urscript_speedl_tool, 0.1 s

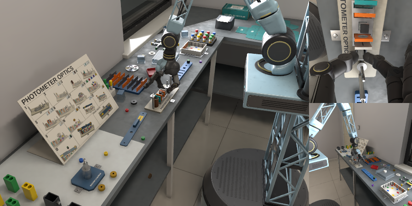R 49 847 1332, -7 100 2, -89 -7 45, 8, tips 0 -16 175, 30 103 174, 0 15 178, -30 100 175. Base. Camera 888, -1 58 82, 100 1 0

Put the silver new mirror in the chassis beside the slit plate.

speedl(in_tool([0.000, 0.002, -0.025, 0.00, 0.00, 0.00]), a=5)
rq_move(255)
set_thumb([0.000, 0.000, 0.000])
set_index([0.000, 0.000, 0.000])
set_middle([0.000, 0.000, 0.000])
set_ring([0.000, 0.000, 0.000])
set_base([0.000, 0.000, 0.00])
